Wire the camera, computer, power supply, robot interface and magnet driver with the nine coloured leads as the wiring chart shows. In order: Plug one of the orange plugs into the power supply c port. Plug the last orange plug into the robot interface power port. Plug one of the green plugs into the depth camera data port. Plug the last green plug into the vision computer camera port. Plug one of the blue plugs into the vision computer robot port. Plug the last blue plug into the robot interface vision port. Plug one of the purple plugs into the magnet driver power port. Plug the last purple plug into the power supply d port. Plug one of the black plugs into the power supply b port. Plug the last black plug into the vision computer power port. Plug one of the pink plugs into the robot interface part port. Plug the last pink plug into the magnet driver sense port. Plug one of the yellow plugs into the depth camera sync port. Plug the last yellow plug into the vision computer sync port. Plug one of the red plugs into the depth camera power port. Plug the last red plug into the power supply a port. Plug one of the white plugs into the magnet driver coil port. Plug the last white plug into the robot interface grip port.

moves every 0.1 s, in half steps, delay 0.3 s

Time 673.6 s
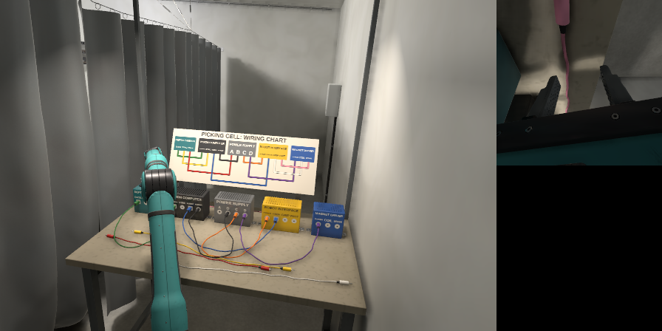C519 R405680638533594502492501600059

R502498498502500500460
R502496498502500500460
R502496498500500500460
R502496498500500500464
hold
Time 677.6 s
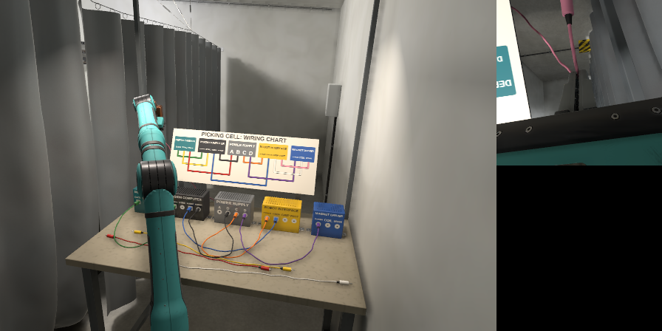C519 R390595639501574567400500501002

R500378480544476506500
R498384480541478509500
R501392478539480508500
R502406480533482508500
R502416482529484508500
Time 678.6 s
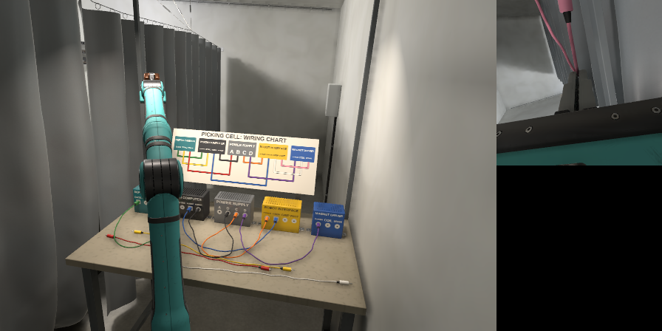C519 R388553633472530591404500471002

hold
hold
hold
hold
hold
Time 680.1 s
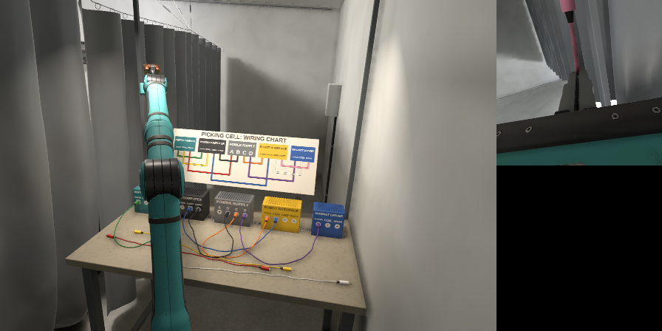C519 R388541631466519592406500466002

R508380473523500508500
R509368463521500507500
R511368451517500506500
R513376441513500505500
R516392431
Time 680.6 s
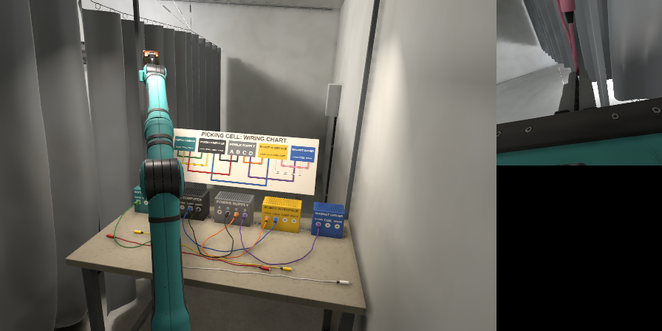C519 R389522629466506594406500466002

R518412421501500503500
R520442409494500500500
R521470399487500495500
R524492387481500493500
R526502382477500492500
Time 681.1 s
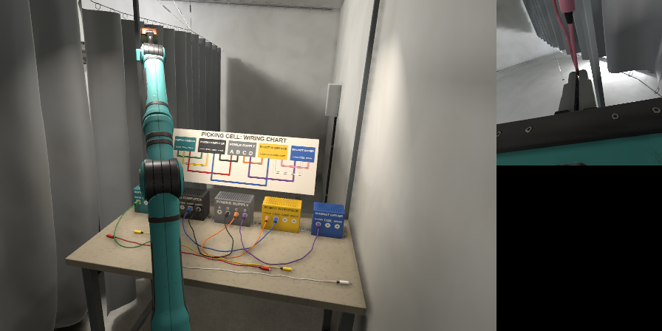C519 R391500616466499594406500466002

R526504373474500491500
R527504372472500490500
R527506372470500489500
R526508373470500489500
R527520378470500489500
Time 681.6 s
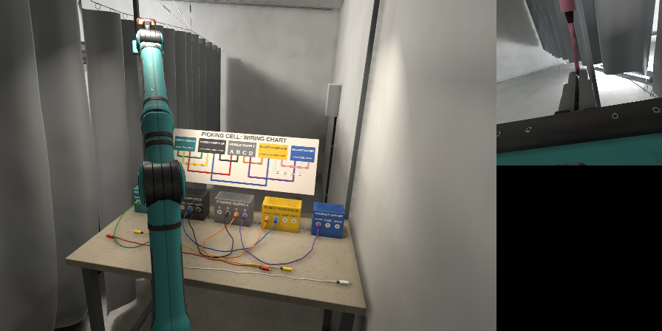C519 R396498593466514593406500466002

R525536384472500490500
R523558396474500491500
R519576405476500491500
R517596417477500492500
R516612425479500493500
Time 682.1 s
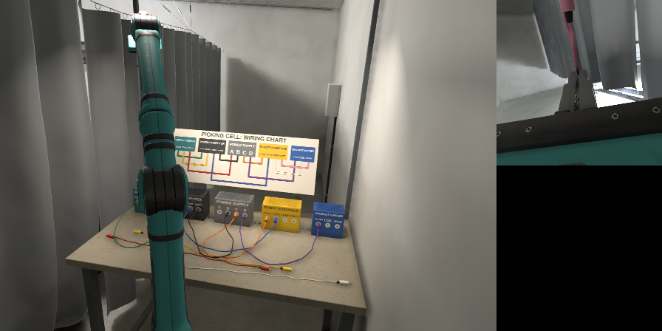C519 R401503568468535588406500466002

R519622435483500494500
R522628444487500495500
R534630453489500496500
R546630461491498497500
R565618472489490496500
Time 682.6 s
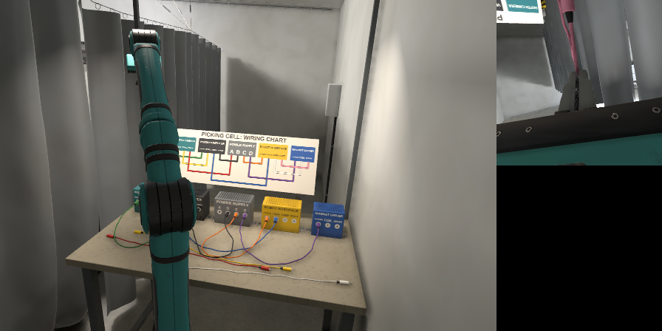C519 R404525552470548582406500466002

R581606481489480496500
R595594487487474495500
R600588488488472493500
R604584484488472492500
R607582485488470492500
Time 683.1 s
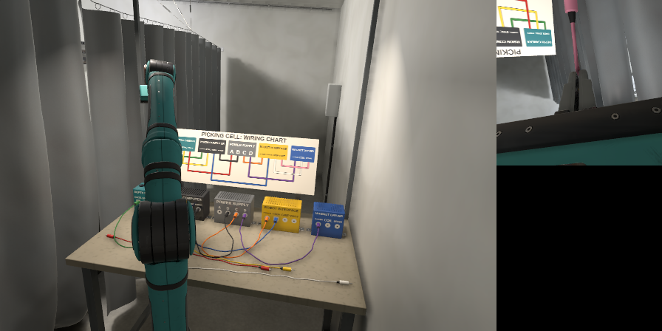C519 R416550546466555576409500460002

R609580482489470491500
R610578482488470493500
R611576480488470492500
R613574480489470492500
R613576479489470488500
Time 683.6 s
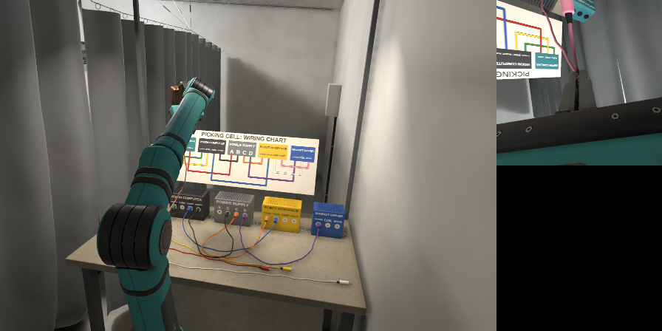C519 R438568544454562563419500441002

R614576479489470488500
R614574478490470487500
R615574480489470488500
R617574479490470488500
R616576480490470487500
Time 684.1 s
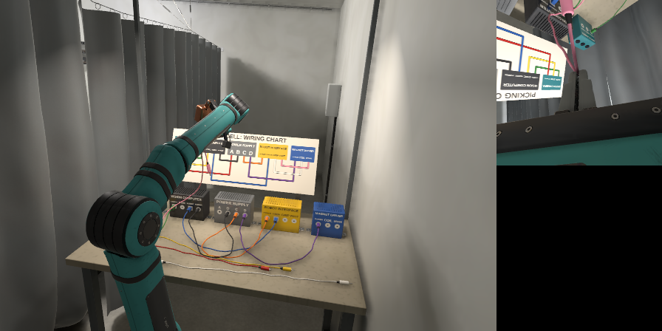C519 R461584540446569548434501425002

R615574479491470487500
R616576479491470487500
R616574480492470486500
R617574480492470486500
R613570481493472486500
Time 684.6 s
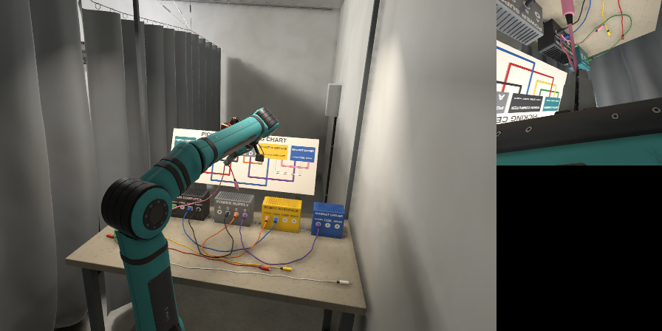C519 R485599536443576533451501413002

R601564482494474487500
R570544486495482491500
hold
hold
hold
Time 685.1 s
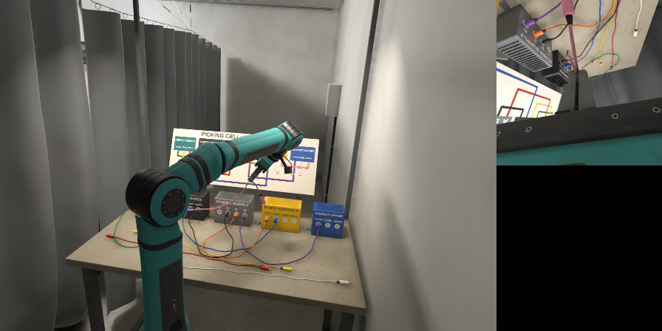C519 R508614533445581519469501405002

R499498498499500498500
hold
R498498499
R498498499
hold
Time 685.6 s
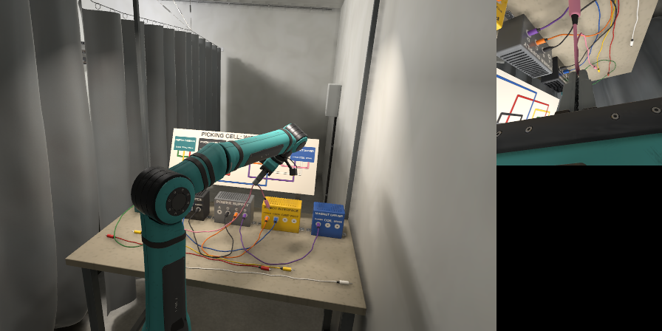C519 R511616532446582516472500404002

hold
hold
R502498493
R525504465499500496500
R551510433498502492500
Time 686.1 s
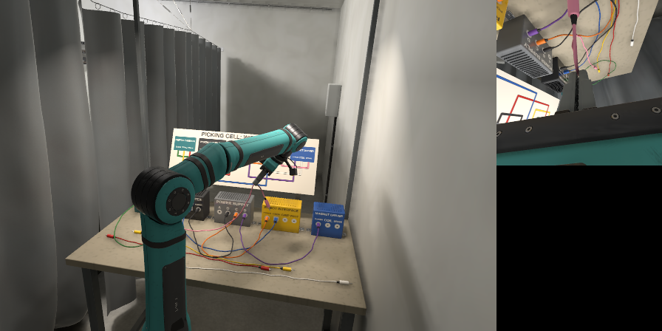C519 R511616532446583516472500404002

R572516406497502490500
R581518392497502490500
R586520390496502489500
R586526392495502489500
R589536395495502489500
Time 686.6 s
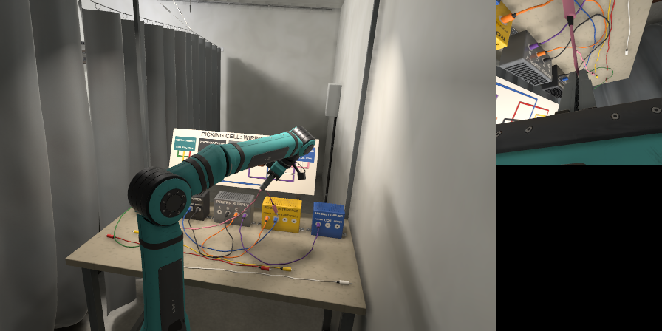C519 R520618522449584516471500404002

R589550403494500489500
R589568417496500489500
R583586433496502489500
R576602457496502487500
R566616476494502487500
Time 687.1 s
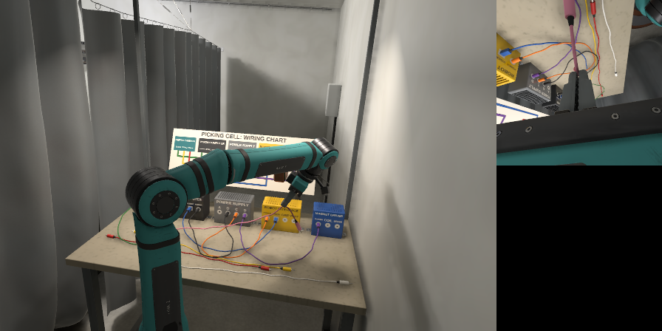C519 R538626501454588515469500405002

R556624496494502487500
R549630507496502489500
R542632511496502489500
R537630511498502488500
R530622507499502490500
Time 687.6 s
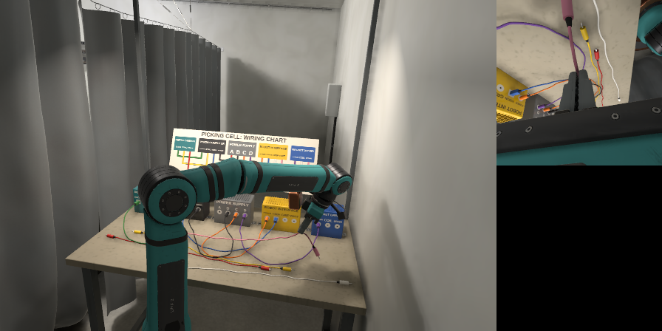C519 R553648495461591512468499405002

R520608504
R513586500
R506564498499500496500
R503536497
R499516498499500498500
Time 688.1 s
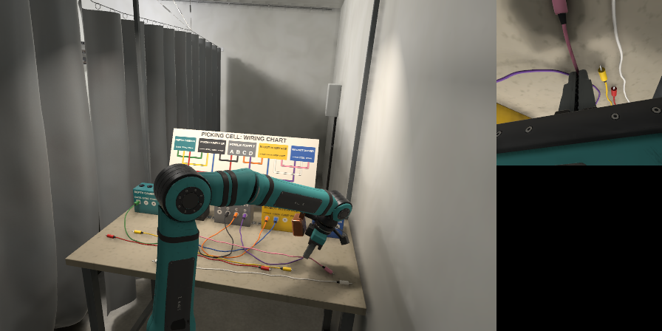C519 R560674497467594512467500406002

hold
R499498498
hold
hold
hold
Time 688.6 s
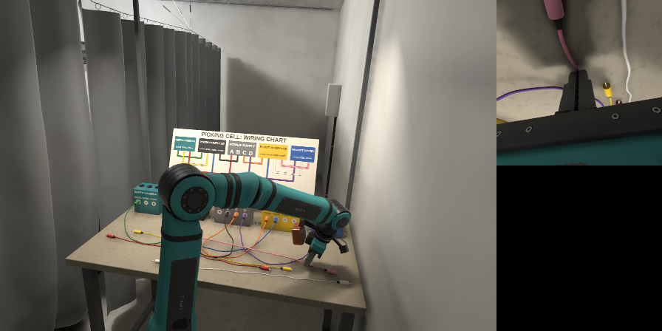C519 R560681497468594511467500406002

R497498499
R496498499
hold
hold
hold
R497498497500500500514
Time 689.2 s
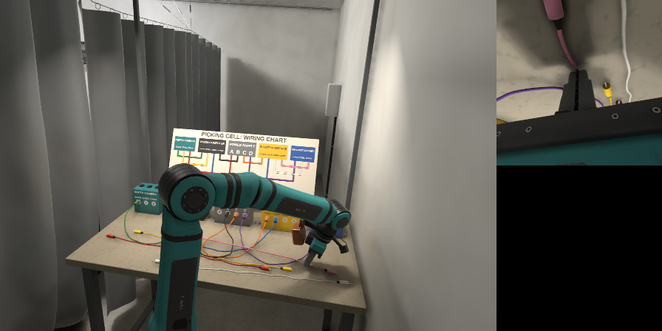C519 R560681496468594511467500406002

hold
hold
hold
R497490499
R488458502
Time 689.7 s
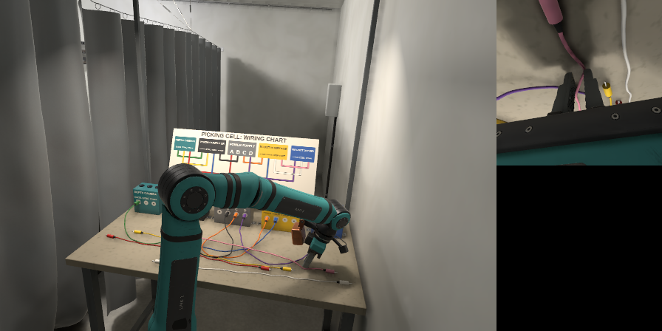C519 R560681496468594511467500406016

R475424507501500502540
R445406517501498504540
R414410528501498504540
R389428539502496506534
R373446544
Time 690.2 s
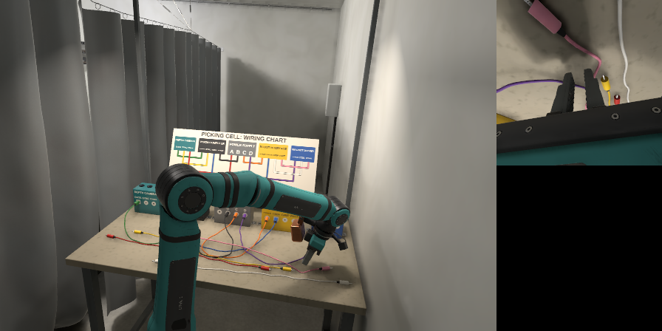C519 R559676497468594511467500406017

R365466546504496505500
R361478546504498505500
R359488546502498508500
R360492547502498508500
R360498547502496508500
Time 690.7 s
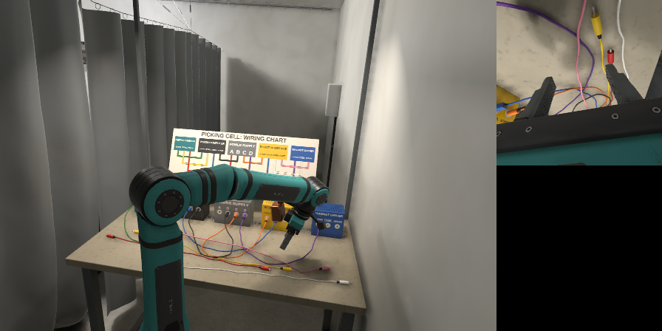C519 R537662505465593511469500405073

R358498549504496507500
R358500548
R358500547504498507500
R360500548502498508500
R360500548502496508500
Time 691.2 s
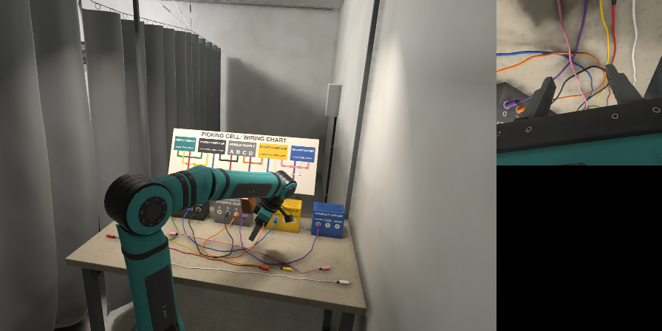C519 R509661515461591511471500404073

R360500549502496508500
R357502547504496507500
R358502548504498507500
R359500547504498507500
R360500548502498508500
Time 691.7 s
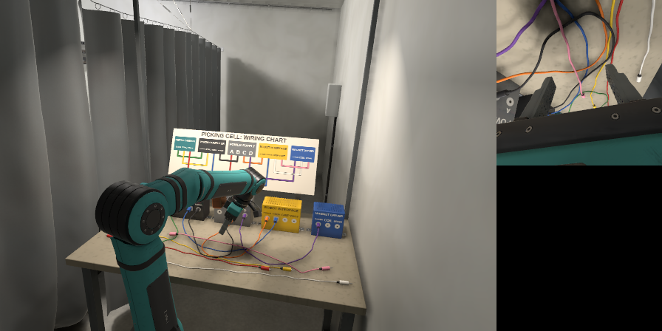C519 R480661525458590511473499404073

R361500547502498508500
R371500544502496508500
R386500538
R424500525
R460500512503500503500
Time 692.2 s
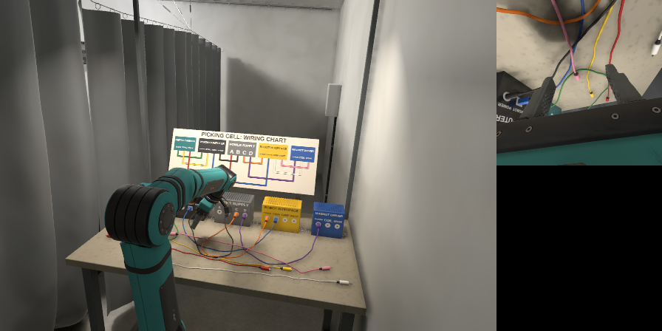C519 R451661535454588511475500403073

R486498503
hold
hold
hold
hold
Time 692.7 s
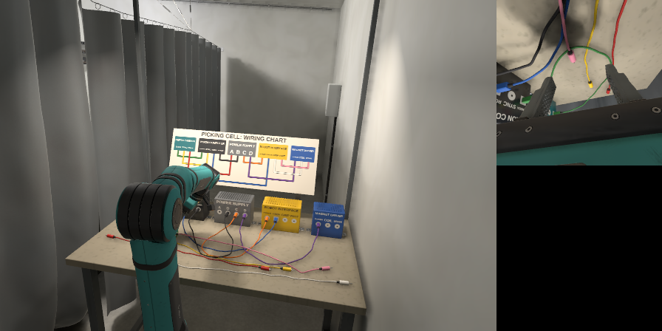C519 R436662540452587512476500403073

hold
R502500500
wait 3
R533518492500502500460
R566540484500502500460
R593560477500504500460
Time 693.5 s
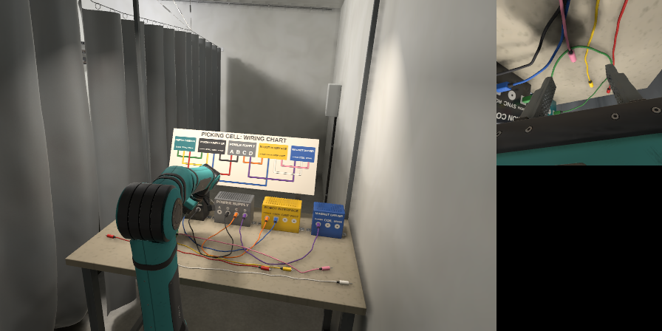C519 R437662540451587512476500403073

R601566476500504500474
R586570480
R564570485499504498500
R539564490
R519552493
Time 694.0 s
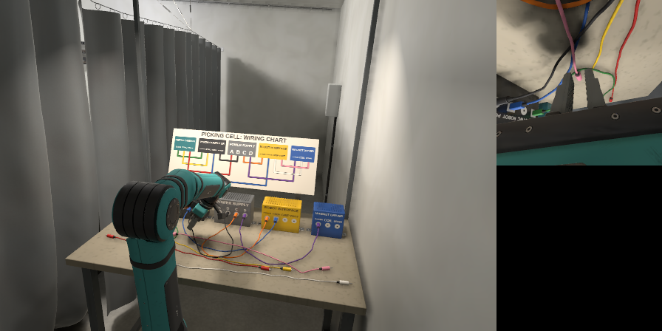C519 R449670538451586513475500403017

R507532496
R501514498500500500500
hold
R499498498500500500482
hold
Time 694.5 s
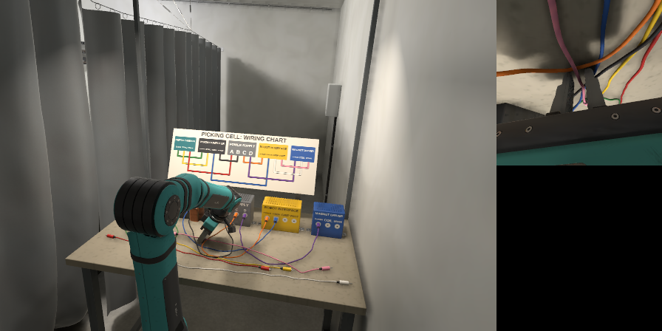C519 R458682536452587514473500404017

hold
hold
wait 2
R514490498
R532480495
R550474494
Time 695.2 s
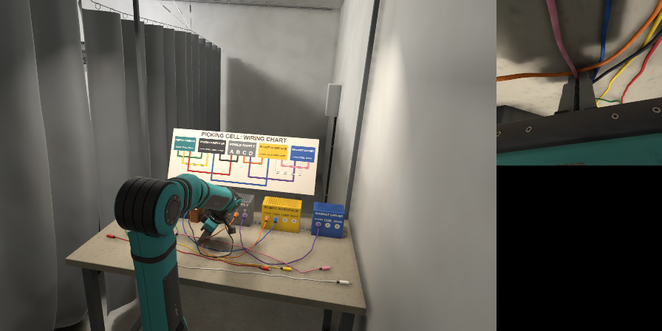C519 R458683536452587514473500404003

R562474493
R570480491
R574486491
R576492491
R574498491
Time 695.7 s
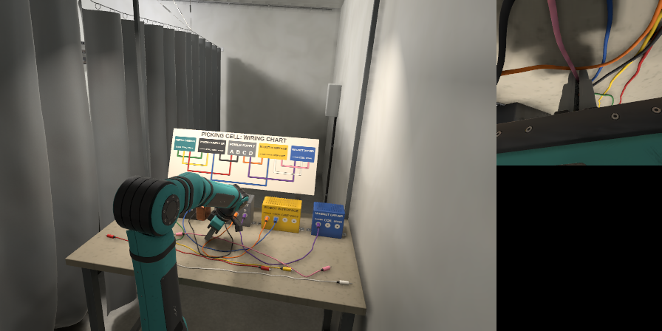C519 R466679535452586514473500404003

R574506491
R572512490
R564518490
R552522492
R532516495
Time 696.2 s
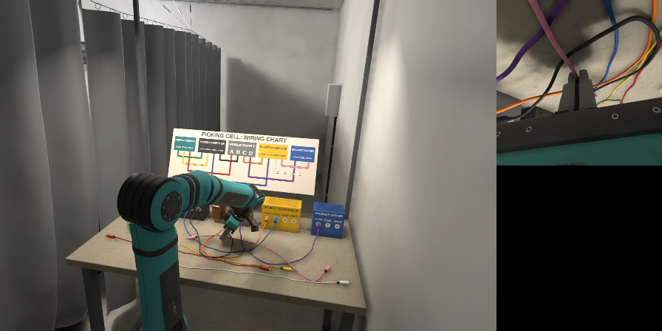C519 R481679534452586514473500404003

R516508498
hold
hold
hold
hold
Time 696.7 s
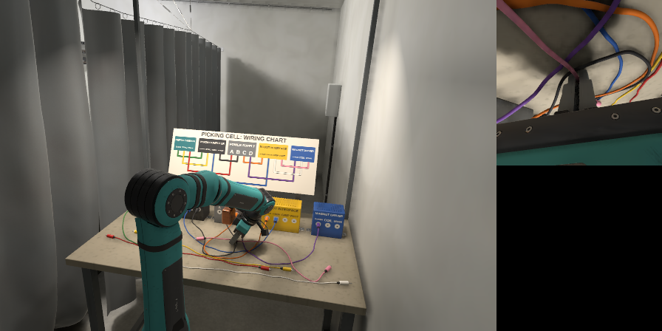C519 R490682533452586514473500404003

R499498498500500500513
hold
hold
hold
R498492499
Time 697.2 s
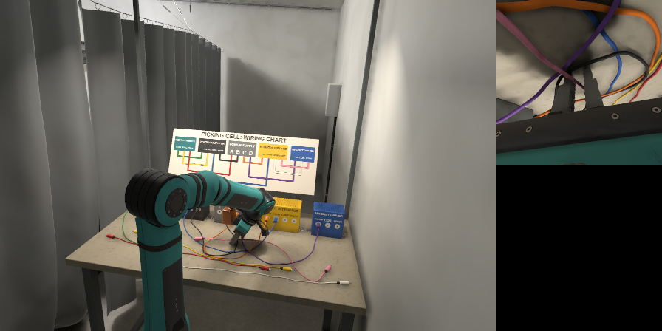C519 R490682533452587514473500404016

R496460499500498500500
R490424501500498500540
R475394507500494500540
R454386515500492500540
R427408528500490500530
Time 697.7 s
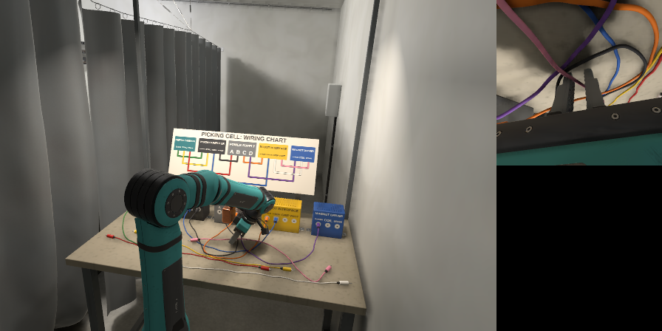C519 R490679533452587513473500404016

R406440536500492500500
R399478541500492500500
R406504536500492502500
R434512524
hold
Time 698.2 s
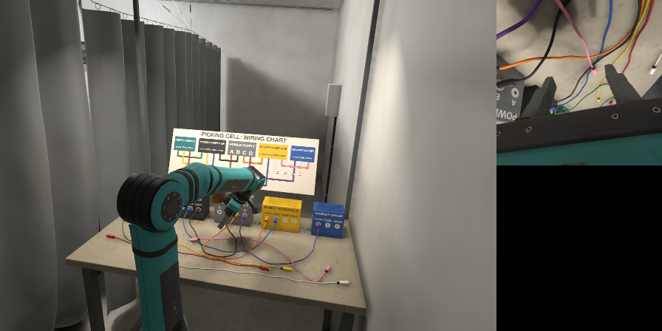C519 R478661538452587510479500402072

hold
hold
hold
R473520487502496500460
R448542475502492500460
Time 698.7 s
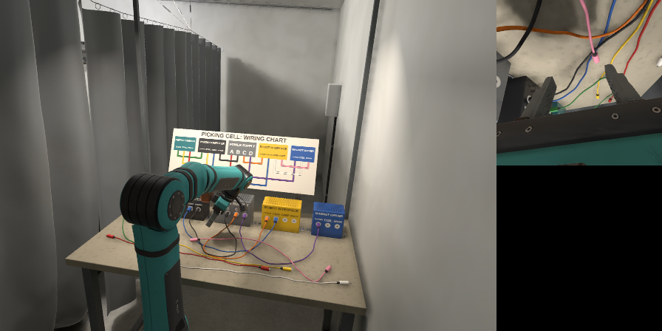C519 R467663542451587509482499402072

R429560466502490500460
R427566466500490500500
R437566473500490500500
R451560485500492500500
R467550494
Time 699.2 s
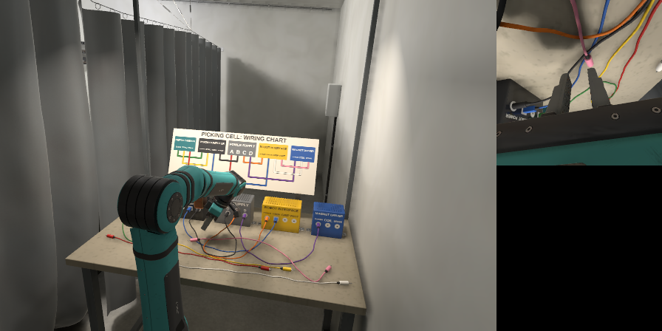C519 R459670538451587507486500401025

R477538497
R488524497
hold
hold
R498498500500500500474
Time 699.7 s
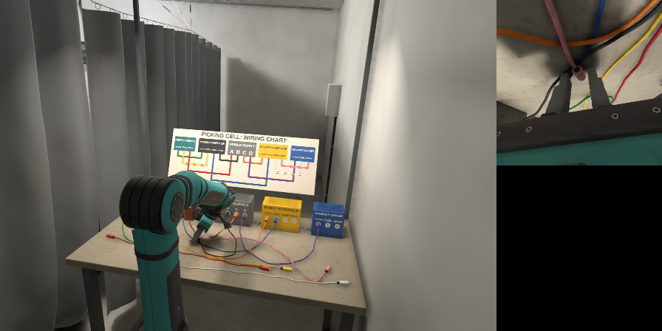C519 R451681536450587505490500401025

hold
hold
R500498498
hold
hold
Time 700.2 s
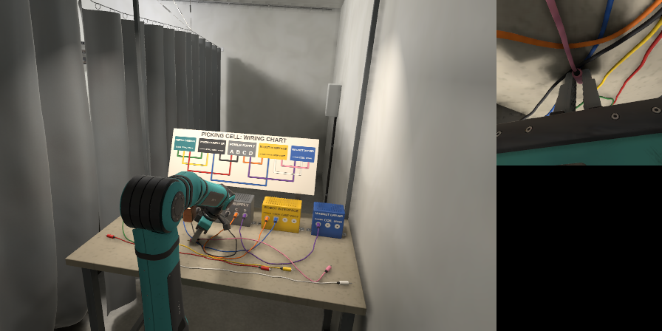C519 R450682536450587505490500401011

R504470500500506502500
R510444501500516502500
R530422501502528504500
R555420501503538508500
R578430504504544509500
R594444504504548509500
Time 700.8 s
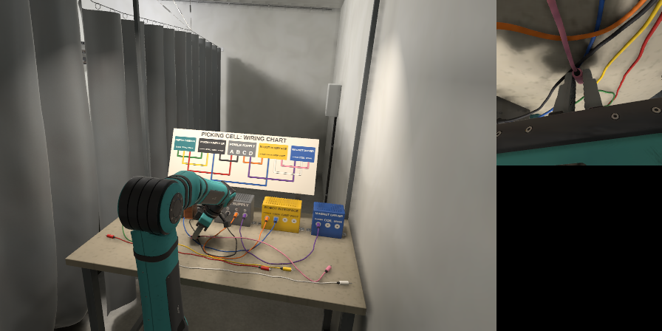C519 R451677536450586508485500401012

R604460505502548508500
R610468502505550507500
R613476505505550506500
R614482503506550506500
R615488504506548506500
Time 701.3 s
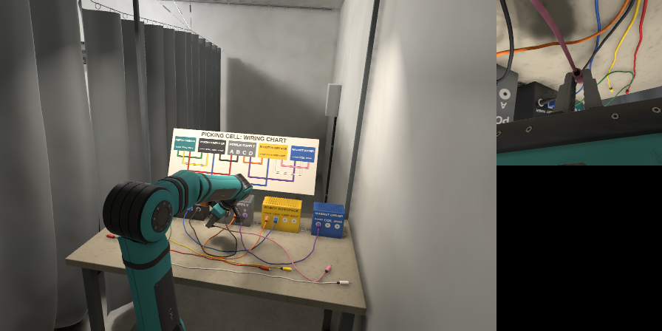C519 R468665537450583526455500411012

R618492503506548505500
R617496503507550505500
R619496503507550504500
R619498503507550504500
R619498501508550503500
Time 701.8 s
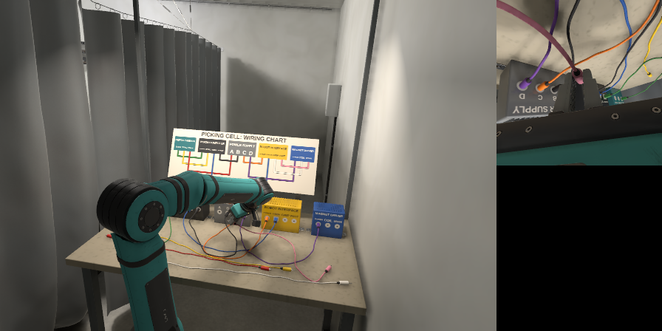C519 R492662538458578545427500432012

R619500503511550502500
R620502502511550501500
R621504500510550502500
R620508500508550501500
R619512500508550500500
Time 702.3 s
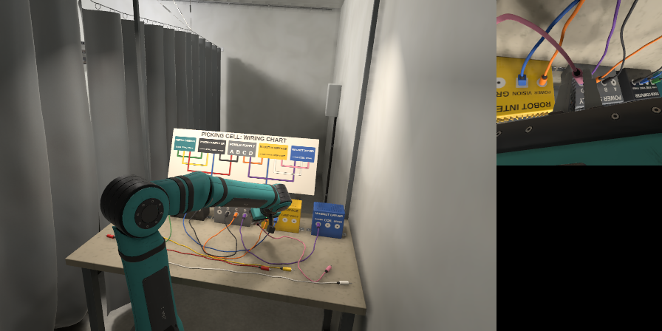C519 R517662539474574562408500461012

R618518504509550498500
R613526515510550498500
R602532530510548497500
R578532547508542498500
R551528555506532498500
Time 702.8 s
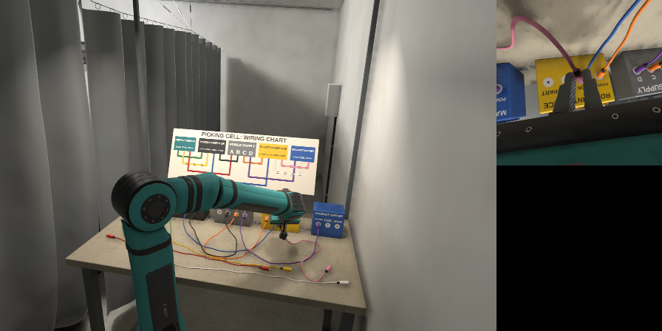C519 R542664540496570572400499495012

R525516543504520498500
hold
hold
hold
hold
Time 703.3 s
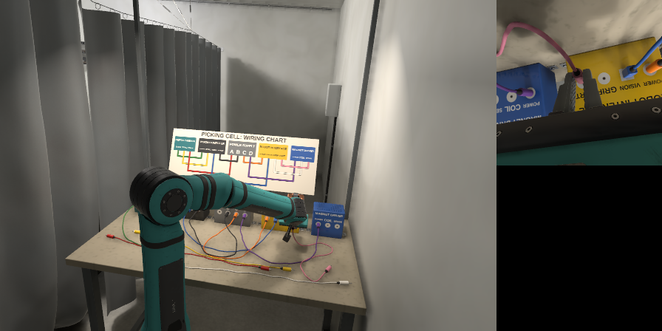C519 R555670549515566573402500520012

hold
hold
R496498499
hold
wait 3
R502494508486500503500
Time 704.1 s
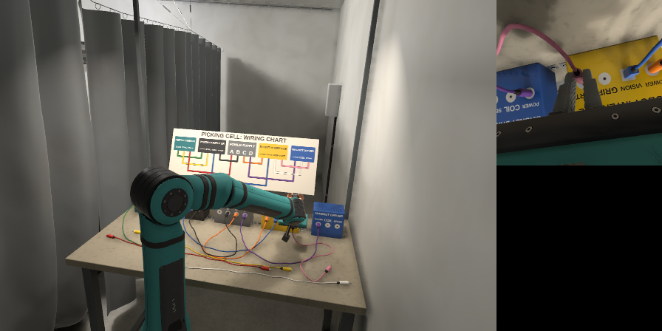C519 R555670549515566574402500520012

R506494517477500505500
R507494523477500505500
R506496521
R504494518
R501496516
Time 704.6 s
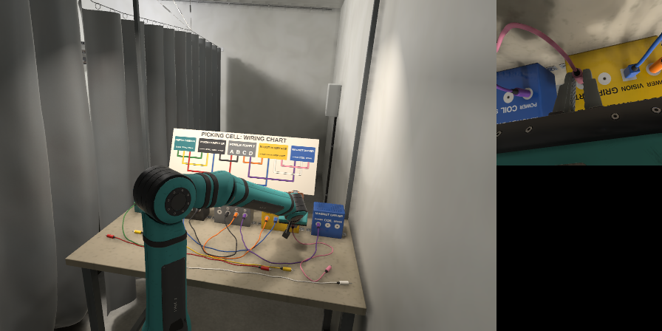C519 R555670551514572568402500520012

hold
hold
hold
hold
R500498510
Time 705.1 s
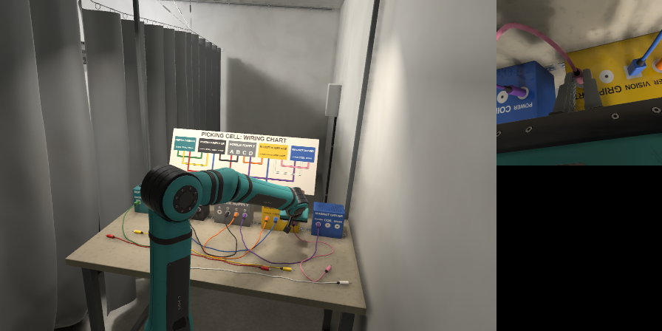C519 R556669555513575565402500520012

R501498516500500500500
R502498520
R502498520
R504498518
hold
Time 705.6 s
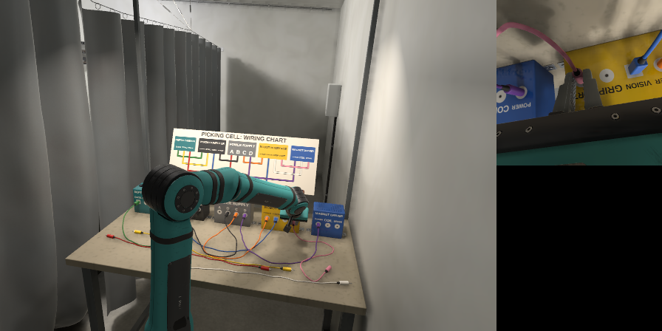C519 R557669556513575565402500520012

R501498506
R500498502
R498498498
R497498496
R497498495
